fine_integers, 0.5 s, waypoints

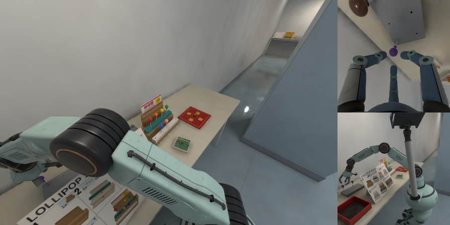R 600 373 138, 38 23 -89, -51 86 0, 37, tips 0 -27 147, 23 13 146, -23 13 147. Base. Camera 32 147 670, 52 -58 -63, -75 -67 0
59988,37341,13842,-7109,25933,1706,3672,0,-2662,14680,2266,1308,14634,-2287,1297,14692,0,0,0

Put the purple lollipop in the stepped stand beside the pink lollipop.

61994,38478,9792,-7092,25889,1762,3632,0,-2660,14684,2279,1306,14629,-2278,1292,14696,1,-3,0
